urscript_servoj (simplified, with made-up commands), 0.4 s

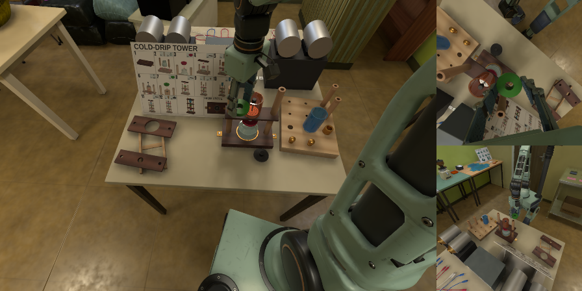R joints -26 11 7 110 -2 59 -35, 386 222 264, 0 0 -100, -93 37 0, 59. Torso joints 315. Base. Camera -16 156 695, 49 16 -86, 32 -95 0
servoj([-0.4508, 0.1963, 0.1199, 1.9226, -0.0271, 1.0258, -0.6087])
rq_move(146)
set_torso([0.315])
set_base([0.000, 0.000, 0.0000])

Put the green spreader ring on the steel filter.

servoj([-0.3490, 0.3049, 0.0912, 1.7416, -0.0335, 1.0986, -0.8535])
rq_move(163)
